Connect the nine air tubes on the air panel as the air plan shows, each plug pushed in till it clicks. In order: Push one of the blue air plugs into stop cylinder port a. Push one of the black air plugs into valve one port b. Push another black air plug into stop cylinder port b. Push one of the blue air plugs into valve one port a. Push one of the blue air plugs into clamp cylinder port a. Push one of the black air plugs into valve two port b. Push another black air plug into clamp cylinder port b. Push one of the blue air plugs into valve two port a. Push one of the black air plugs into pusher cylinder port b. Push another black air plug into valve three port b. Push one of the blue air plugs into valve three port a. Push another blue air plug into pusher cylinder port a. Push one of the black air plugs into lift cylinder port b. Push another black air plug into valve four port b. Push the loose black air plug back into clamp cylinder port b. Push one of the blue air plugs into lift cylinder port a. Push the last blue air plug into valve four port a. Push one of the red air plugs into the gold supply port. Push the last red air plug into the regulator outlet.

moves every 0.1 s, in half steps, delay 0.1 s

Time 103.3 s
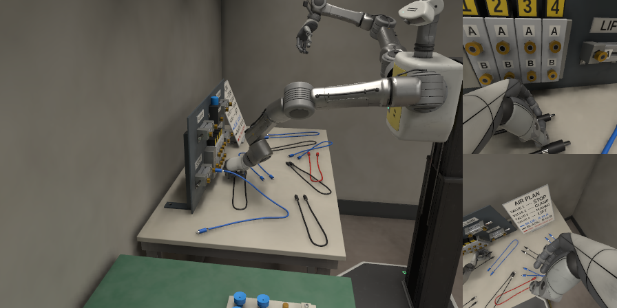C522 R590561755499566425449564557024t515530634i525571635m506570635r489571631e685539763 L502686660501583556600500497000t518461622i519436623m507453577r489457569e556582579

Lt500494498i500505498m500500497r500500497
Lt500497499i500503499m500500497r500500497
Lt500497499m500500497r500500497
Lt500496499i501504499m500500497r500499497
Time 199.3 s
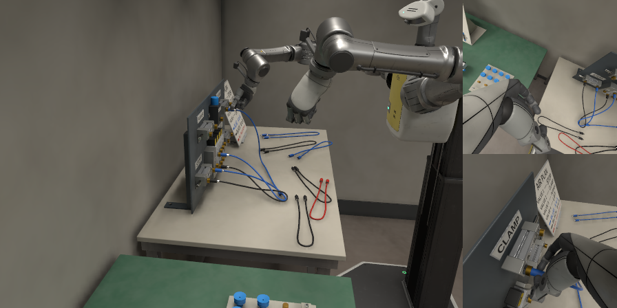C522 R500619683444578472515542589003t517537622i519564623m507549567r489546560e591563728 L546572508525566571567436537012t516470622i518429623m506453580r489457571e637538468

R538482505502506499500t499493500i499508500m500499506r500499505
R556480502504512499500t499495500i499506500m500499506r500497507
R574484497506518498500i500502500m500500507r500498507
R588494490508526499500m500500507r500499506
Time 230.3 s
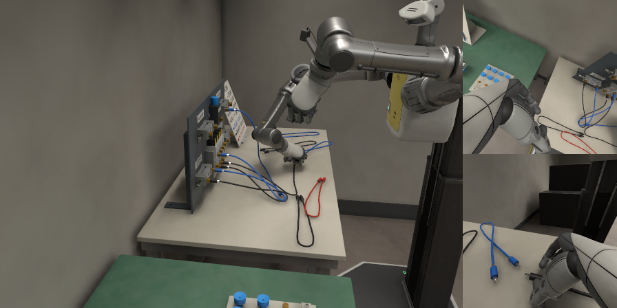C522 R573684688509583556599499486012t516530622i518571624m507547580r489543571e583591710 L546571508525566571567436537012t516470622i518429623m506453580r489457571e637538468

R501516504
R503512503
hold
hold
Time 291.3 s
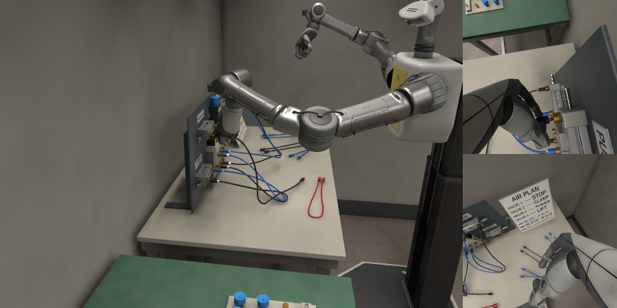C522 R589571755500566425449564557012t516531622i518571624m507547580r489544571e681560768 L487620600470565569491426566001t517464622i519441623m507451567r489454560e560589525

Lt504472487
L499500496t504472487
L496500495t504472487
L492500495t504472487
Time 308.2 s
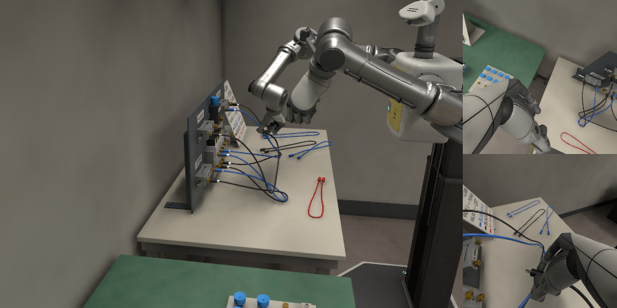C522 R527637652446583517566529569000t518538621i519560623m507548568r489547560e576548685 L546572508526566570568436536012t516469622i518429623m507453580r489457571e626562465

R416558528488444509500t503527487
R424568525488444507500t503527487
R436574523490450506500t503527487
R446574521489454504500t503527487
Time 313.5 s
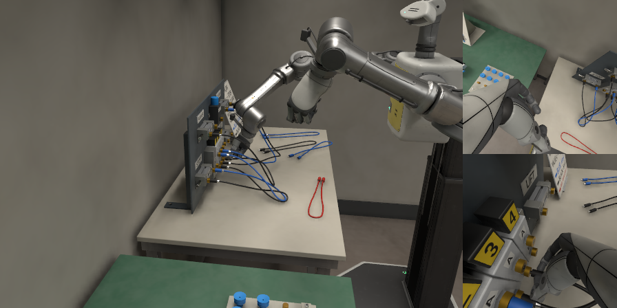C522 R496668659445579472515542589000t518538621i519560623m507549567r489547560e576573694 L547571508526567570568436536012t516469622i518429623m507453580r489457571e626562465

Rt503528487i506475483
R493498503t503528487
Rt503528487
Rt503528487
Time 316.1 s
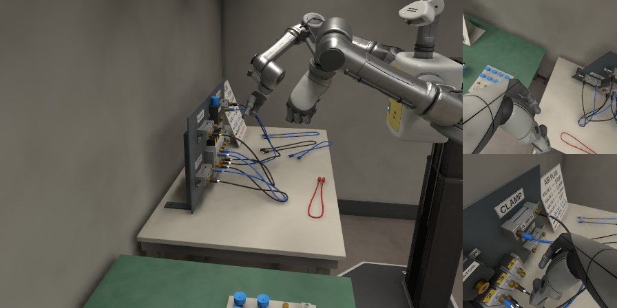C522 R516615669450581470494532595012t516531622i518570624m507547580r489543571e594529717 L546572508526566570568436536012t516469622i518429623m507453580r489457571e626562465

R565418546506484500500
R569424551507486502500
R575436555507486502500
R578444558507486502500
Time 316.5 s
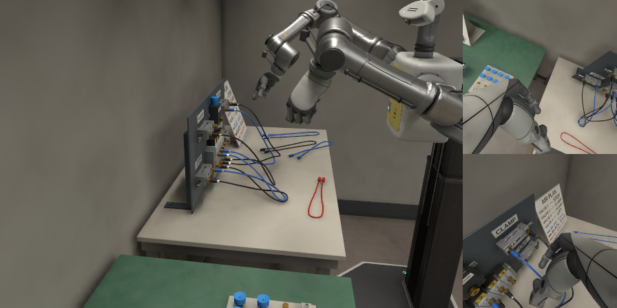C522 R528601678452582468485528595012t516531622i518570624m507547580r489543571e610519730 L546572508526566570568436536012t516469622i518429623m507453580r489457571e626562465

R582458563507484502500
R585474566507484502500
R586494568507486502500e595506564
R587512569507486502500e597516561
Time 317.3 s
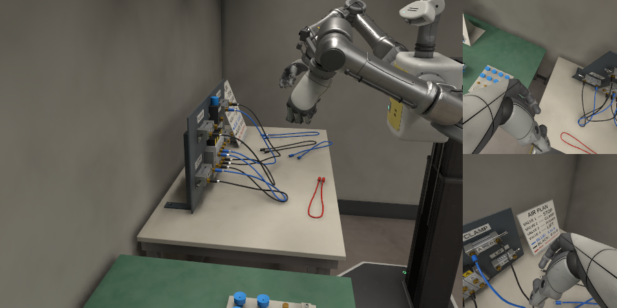C522 R562601704456583467463517591012t516531622i518570624m507547580r489543571e650525757 L546572508526566570568436536012t516469622i518429623m507453580r489457571e626562465

R557584547506486504500
R548590541506486504500
R542596535506486504500e518534514
R535600529506486504500
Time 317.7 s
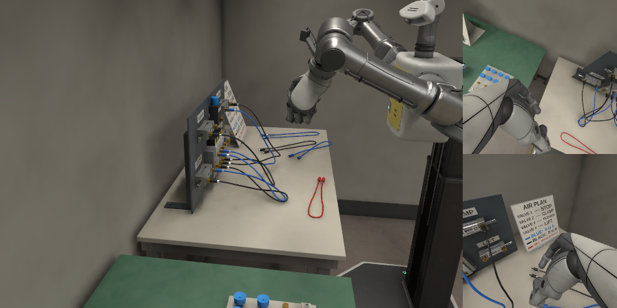C522 R572619713457584465453512587012t516531622i518570624m507547580r489543571e660535762 L546571508526566570568436536012t516469622i518429623m507453580r489457571e626562465

R531604525506486504500
R526604522506486504500e476550511
R519584516504490505500e476548509
R512558508503494503500e482538509
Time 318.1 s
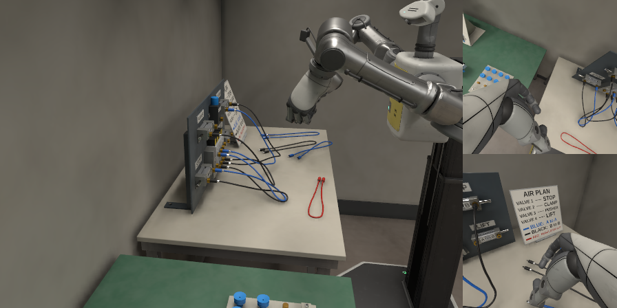C522 R578641718459584464443507582012t516531622i518570624m507547580r489543571e657544765 L546572508526567570568436536012t516469622i518429623m507453580r489457571e626562465

R508540505503496501500e485530506
R506534504503496501500e492528507
R505534502501496504500e499538509
R506534504501496504500e520556514
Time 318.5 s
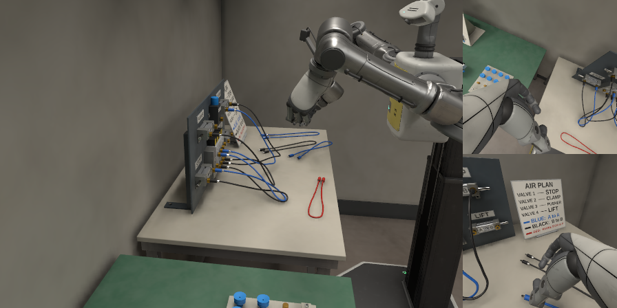C522 R579650719459584464440505580012t516531622i518570624m507547580r489543571e656550766 L546572508526567570568436536012t516469622i518429623m507453580r489457571e626562465

R506536504501496502500e537566518
R507536506501496502500e544576515
R506536504501496502500e543578511
R504536505501496504500e544576509
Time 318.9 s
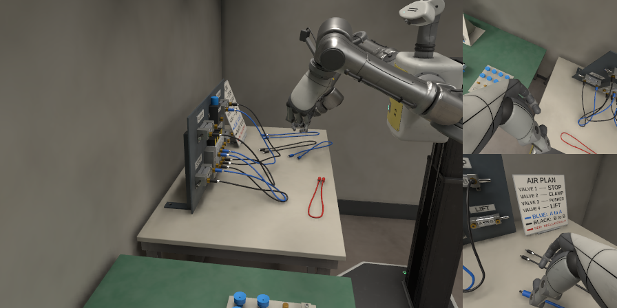C522 R580658719459584463437504578012t516531622i518570624m507547580r489543571e664565769 L546571508526566570568436536012t516469622i518429623m507453580r489457571e626562465

R503534503501496504500e547576505
R503540503501496504500e554590501
R505552502501494504500e566608494
R506550504e563606486
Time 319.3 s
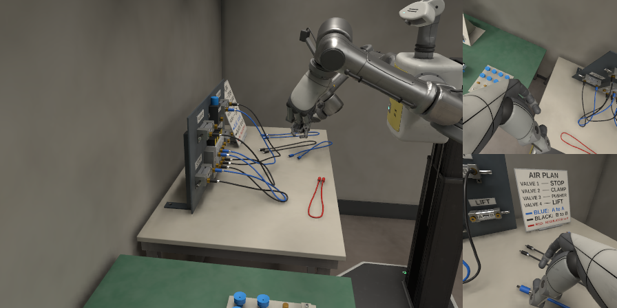C522 R580668719460584463434501575012t516531622i518570624m507547580r489543571e675584769 L546571508526566570568436536012t516469622i518429623m507453580r489457571e626562465

R506538504501498502500e548580486
R503522501e526548490
R500508500e509522495
hold
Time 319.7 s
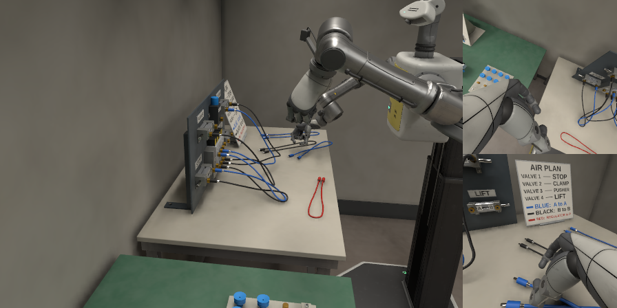C522 R581673720460584463433501574012t516531622i518570624m507547580r489543571e682595767 L546571508526567570568436536012t516469622i518429623m507453580r489457571e626562465

R502500499501500502500
hold
hold
R503498501
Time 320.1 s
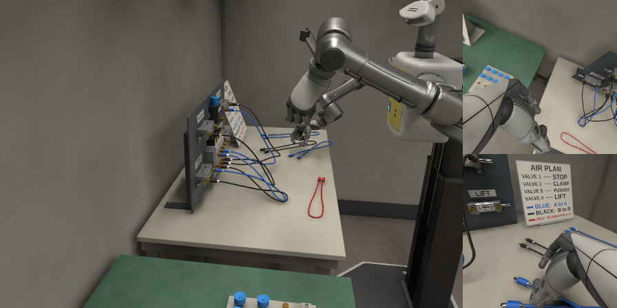C522 R581673720459583463433500574012t516531622i518570624m507547580r489543571e682595767 L546571508526567570568436536012t516469622i518429623m507453580r489457571e626562465

R497504499
R486514492500504500500e498544490
R475526486500508500500e503586475
R468536483500510500500e514626454
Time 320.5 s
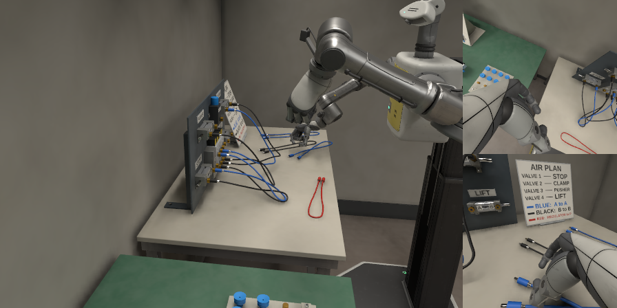C522 R579675719458583464435500576012t516531622i518570624m507547580r489543571e682604765 L546572508526567570568436536012t516469622i518429623m507453580r489457571e626562465

R470538484500510500500e526636439
R480534488e531620435
R488526496501504502500e523582448
R491522505e509542473
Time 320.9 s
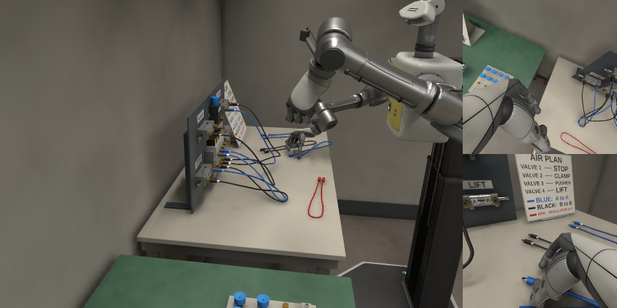C522 R573683716457584465438501579012t516531622i518570624m507547580r489543571e687627753 L546572508526567570568436536012t516469622i518429623m507453580r489457571e626562465

R492516512t500500501
R491512514
R492508512
R500508504
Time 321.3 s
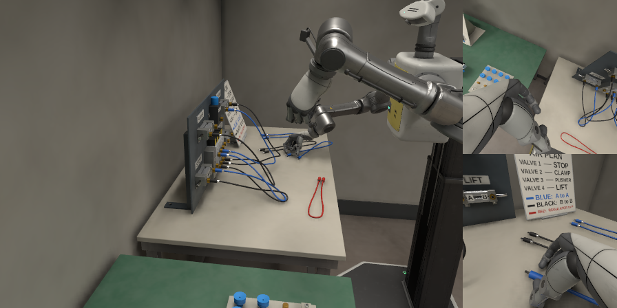C522 R570686718456583466439500579012t516531622i518570624m507547580r489543571e686628752 L546572508526567570568436536012t516469622i518429623m507453580r489457571e626562465

hold
R504506500
hold
Rt500503500i500496500
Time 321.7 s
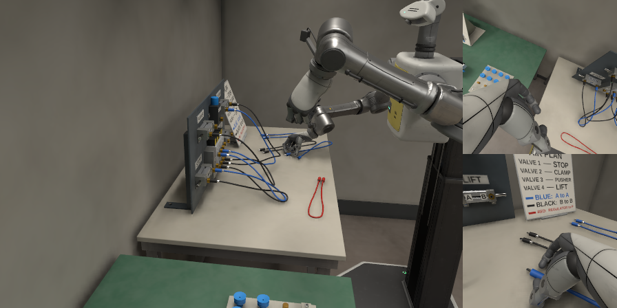C522 R570686718456583466439500579011t517531622i518570624m507547580r489543571e686628752 L546572508526566570568436536012t516469622i518429623m507453580r489457571e626562465

Rt501505500i501495500
hold
Rt500504500i500495500
Rt501504501i500496501
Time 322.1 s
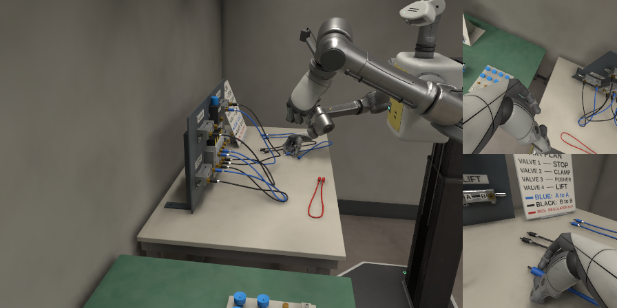C522 R570687718456583466439500579004t517536622i519565623m507547580r489543571e686629752 L546572508526567570568436536012t516469622i518429623m507453580r489457571e626562465

Rt500499500i499500500
Rt500503499i500498498m500500499
R502506499t500506498i501494497m500500496r500500497
Rt500509497i501492496
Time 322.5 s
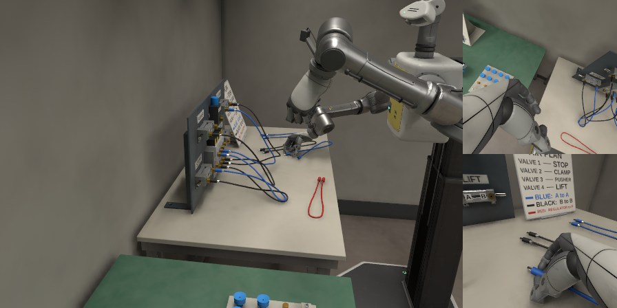C522 R570687718456583466439500579002t518537621i519563623m507547578r489543569e686629752 L546572508526566570568436536012t516469622i518429623m507453580r489457571e626562465

Rt500508498m500500497r500500497
Rt500508498i501493497m500500497r500500497
Rt500508498m500500497r500500497
Rt500508498m500500497r500500497
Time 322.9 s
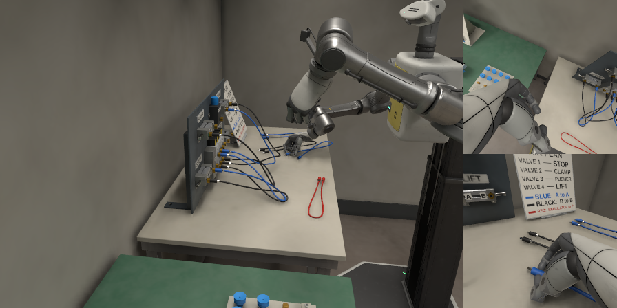C522 R570687718456583466439500579002t518537621i519563622m507548574r489543566e686629752 L546572508526566570568436536012t516469622i518429623m507453580r489457571e626562465

Rt500508498m500500497r500501497
Rt500508498m500500497r500501497
Rt500512497i502489495m500500497
Rt501515495i503486493m500500497r500501498
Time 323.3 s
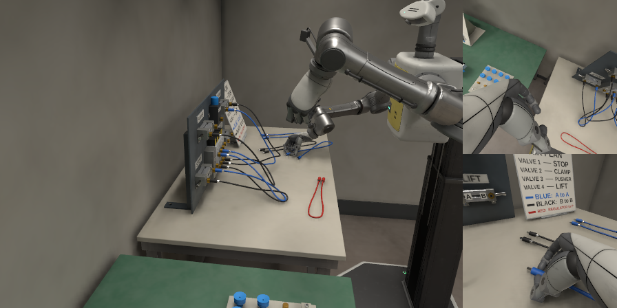C522 R570687718456583466439500579001t518538621i519563622m507548571r489544563e686629752 L546572508526566570568436536012t516469622i518429623m507453580r489457571e626562465

Rt501515495m500501497r500501498
Rt501515495i503486493
Rt501515495r500501499
Rt501515495i501486493r500501499
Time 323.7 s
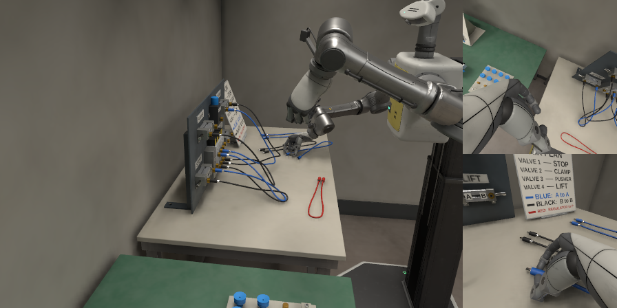C522 R570687718456583466439500579001t518539621i522562623m507548568r489546561e686629752 L546572508526567570568436536012t516469622i518429623m507453580r489457571e626562465

Rt501515495
Rt501515495
Rt501514495
R503502501t502522491i503479487
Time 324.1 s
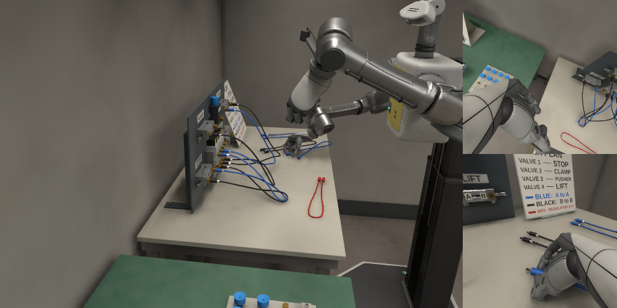C522 R570687718456583466439500579001t518539621i520562623m507549568r489546560e686629752 L546572508526567570568436536012t516469622i518429623m507453580r489457571e626562465

R503500501t503525489i504476485
R503494501t503526488i505475484
R504484500t503526488i505475484
R504472500t502521492i505479488r500501500
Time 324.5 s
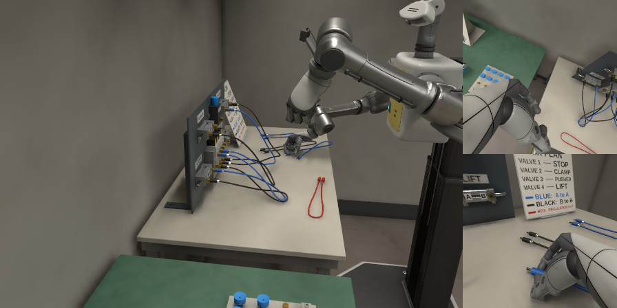C522 R571685718456583466439500579000t518539621i519562623m507549568r489546560e686628753 L546572508526567570568436536012t516469622i518429623m507453580r489457571e626562465

R504462499t501516495i503484492m500501498r500501499
R504454499t500511497i502489495
R504448499t500511496m500500499
R504444500t500511496i502488494m500500501
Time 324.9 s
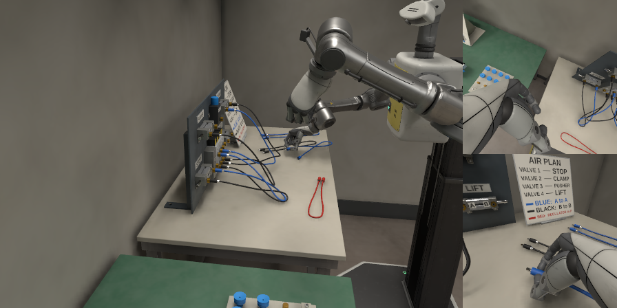C522 R571677718456583466439500579001t518539622i519563623m507549566r489547559e686624755 L546572508526567570568436536012t516469622i518429623m507453580r489457571e626562465

R506442500t500512496r500500501
R506438500500502500500t500512496m500500501
R507434502500508500500t501513495i503487493
R510424505498516501500t501516493i503484491
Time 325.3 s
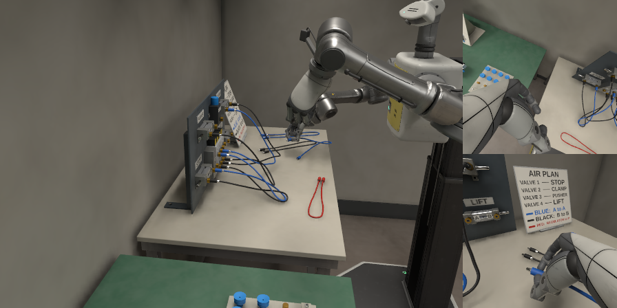C522 R572664718455583468441500581001t518539622i519563623m507549567r489547560e685617759 L546572508526567570568436536012t516469622i518429623m507453580r489457571e626562465

R514412508500524500500t502519491i504481489
R517404511500532500500t502521490i504479487e470492505
R518396512500538500500t502524489i505477485e455496505
R518392512499540498500t502526488i505475483e433486509
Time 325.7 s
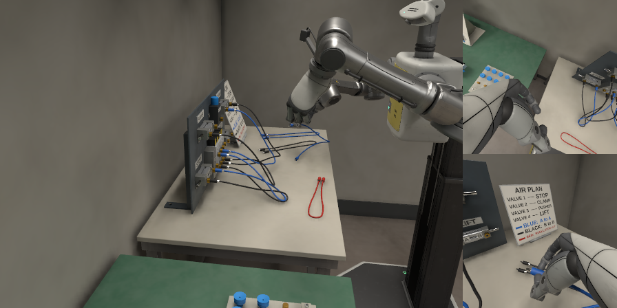C522 R575644720449583477460500592000t518539621i519562623m507549567r489547560e680614761 L546571508526567570568436536012t516469622i518429623m507453580r489457571e626562465

R518390512499542498500t502526488i505475483e414452522
R518390512502542499500t502526488e402416529
R518390512502542499500t502525488e399390528
R516396513501538497500t502525488e408352523
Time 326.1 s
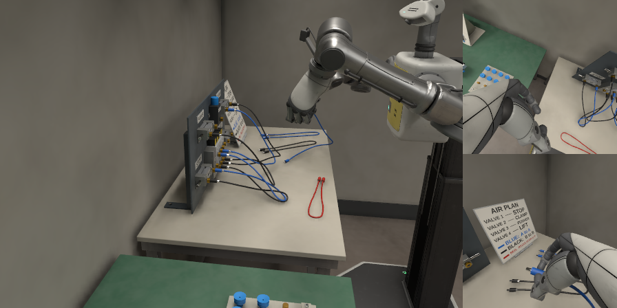C522 R579619724444583495492500600000t518540621i519562623m507549567r489547560e662599766 L546572508526567570568436536012t516469622i518429623m507453580r489457571e626562465

R513408512499534498500t502525488e432320518
R514416514499532498500t502525488e453318505 Le496498501
R516420513499530498500t502525488e466340490
R515424511499528498500t502525488e478360483
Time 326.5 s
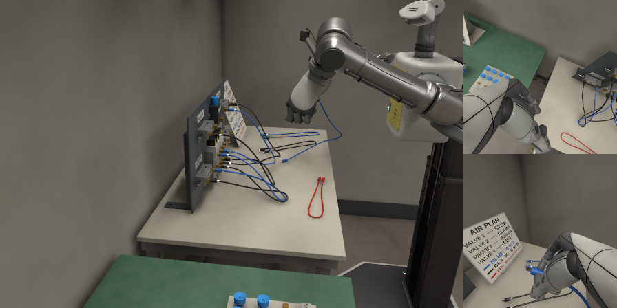C522 R581604726444583507512500599000t518540621i519562623m507549567r489547560e652564767 L546572508526567570568436536012t516469622i518429623m507453580r489457571e626562465

R513426512499528498500t502525488e488374479
R511428513499528498500t502525488e492386473
R511428511499528498500t502525488e498394473
R512428508499528498500t502525488e499402468
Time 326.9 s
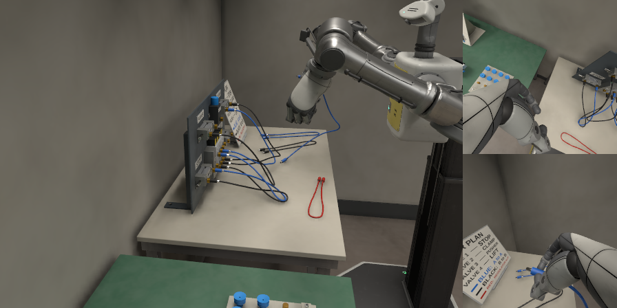C522 R583589728447583518531500595000t518540621i519562623m507549567r489547560e650540762 L546572508526567570568436536012t516469622i518429623m507453580r489457571e626562465

R512430504499528498500t502525488e499406464
R513434495499528498500t502525488e493404455
R515448477500526500500t502525488e481412451
R517474455500522500500t502525488e457432450
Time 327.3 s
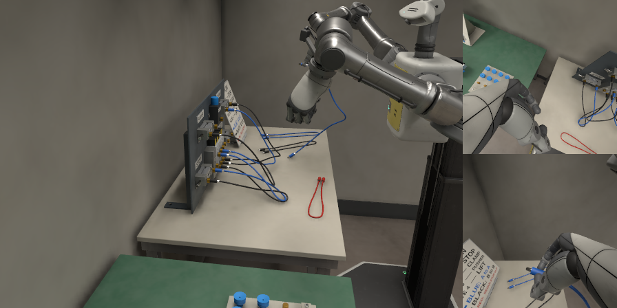C522 R586576727451583527549500587000t518540621i519562623m507549567r489547560e650521754 L546571508526567570568436536012t516469622i518429623m507453580r489457571e626562465

R515506434500516500500t502525488e435444443
R513534416t502525488e418440427
R513550405499504498500t501525488e408432405
R515552400t501525488e403440394
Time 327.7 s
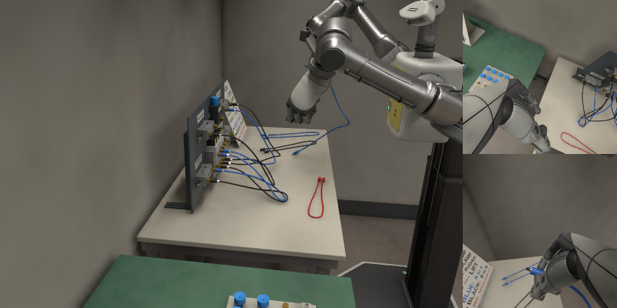C522 R588581711453583532556500583000t518540621i519562623m507549567r489547560e634507739 L546572508526567570568436536012t516469622i518429623m507453580r489457571e626562465

R515544417497502499500t501525488e417468412
R509524458t501525488
Rt501525488
R504502505t501524489i505476484
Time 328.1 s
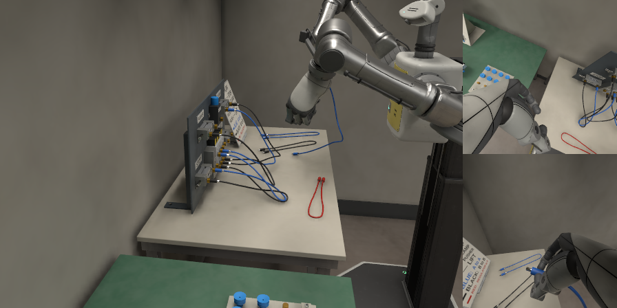C522 R590587700454583532557500582000t518540621i519562623m507549567r489547560e624503728 L546572508526566570568436536012t516469622i518429623m507453580r489457571e626562465

Rt500519493i504480489m500500499r500500499
R501500497499500498500t500513495i503485492
Rt499510497i502488494
R501500497t499511497
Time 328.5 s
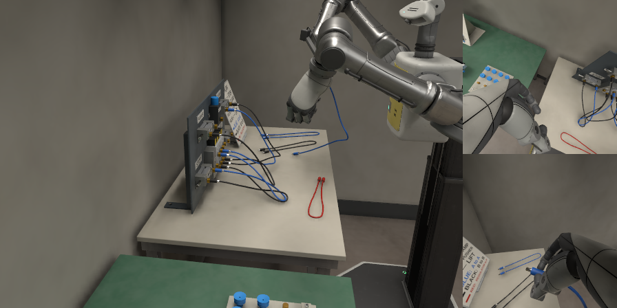C522 R590587700455583532557500582000t518539621i521562623m507549566r489547559e623503727 L546572508526567570568436536012t516469622i518429623m507453580r489457571e626562465

R507516474t499511496m500500501r500500501
R512536437500502500500t499512496
R515550411500504500500t500512495e404508396
R513552401t500515494i503485492e406514384
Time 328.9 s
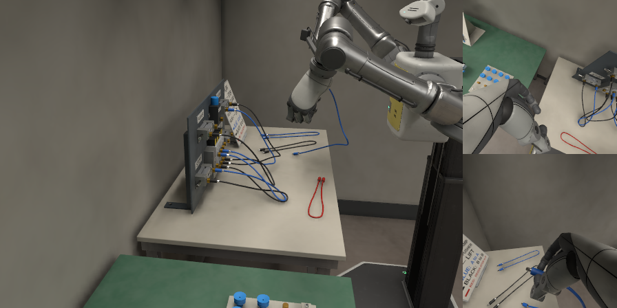C522 R592593689455583533558500581001t518539622i519562623m507549567r489547560e611504715 L546571508526567570568436536012t516469622i518429623m507453580r489457571e626562465

R515552400497502499500t501518492i504482490e415524385
R516552404497504499500t501521491i505479488e424532386
R517554405t501523489i505477485e432538385
R517554405497502499500t502526487i506475483e443544385
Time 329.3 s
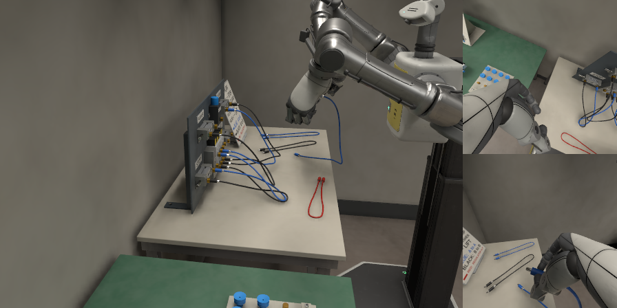C522 R594605666456583534561499580000t518539621i519562623m507549567r489547560e595509689 L546571508526567570568436536012t516469622i518429623m507453580r489457571e626562465

R512542410496502500500t502526487
R508526420t501526488
R494502440t501526488
R477484462496496500500t501526488
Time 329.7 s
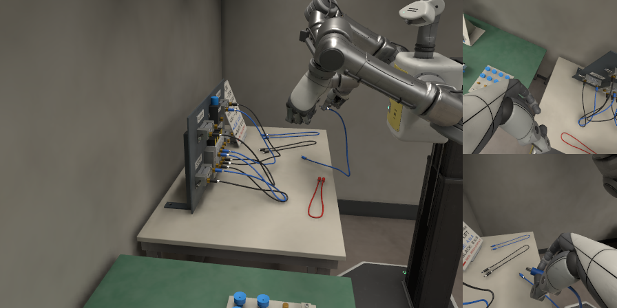C522 R595610651456583534562500579000t518539621i519562623m507549567r489547560e589515672 L546572508526566570568436536012t516469622i518429623m507453580r489457571e626562465

R451476485493490503500t501526488i505476484
R429480499489486504500t500520491i504480488r500500499
R416500509490486506500t499516494i503484491m500500499
R408522512488484507500t500519492i503481489e493516531
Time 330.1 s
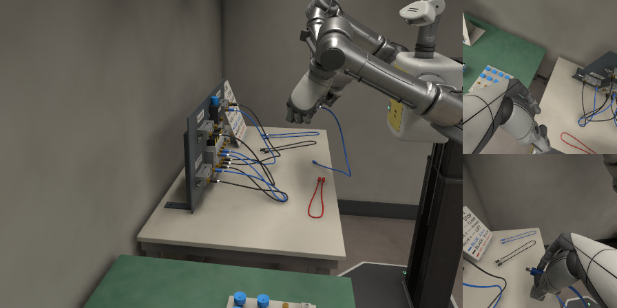C522 R578608650451584524554507584000t518539621i523562623m507549567r489547559e590514678 L546571508526567570568436536012t516469622i518429623m507453580r489457571e626562465

R406540511488484507500t500522491i502479487m499500500e485526527
R407550510487484505500t501525488i501477485m500500501r500500501e480536527
R409558514485482506500t502526487i503475483
R411560515486482508500t502526487
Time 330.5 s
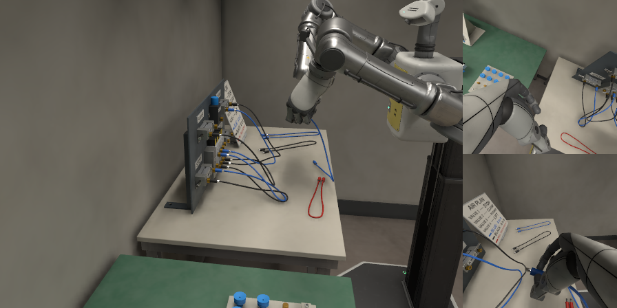C522 R560617651447584512545516588000t518539621i519562623m507549567r489547560e586521685 L546572508526566570568436536012t516469622i518429623m507453580r489457571e626562465

R411562515486482508500t502527487i505474483
R413564512485484506500t502527487
R413564512484484504500t502527487
R411562515484482504500t502527486i505475483
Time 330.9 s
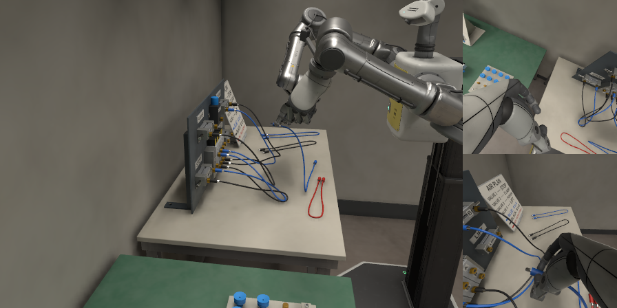C522 R541631652444583498535526590000t518539621i520561623m507549568r489547560e582532691 L546572508526567570568436536012t516469622i518429623m507453580r489457571e626562465

R411562515485482506500t502528486
R410562517486482503500t502528486e486556518
R412558517486484503500t502528487
R412552517486484503500t502527487
